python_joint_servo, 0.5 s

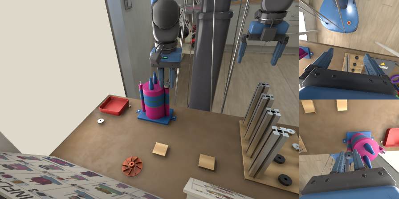R joints -19 -8 110 0 -102 -168, 368 -114 169, 0 0 -100, 13 -99 0, 26. L joints -19 -35 137 0 -102 19, 213 171 213, 0 0 -100, 0 100 0, 94. Torso joints 822. Base. Camera 830 22 462, -73 -33 -60, -36 93 -8
right.servo_j([-0.339, -0.135, 1.917, 0.000, -1.787, -2.931])
right.gripper.move(0.026)
left.servo_j([-0.326, -0.614, 2.389, 0.000, -1.775, 0.326])
left.gripper.move(0.094)
torso.move(0.822)
base.move(0.000, 0.000, 0.000)

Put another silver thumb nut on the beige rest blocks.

right.servo_j([-0.338, -0.135, 1.916, 0.001, -1.785, -2.740])
right.gripper.move(0.032)
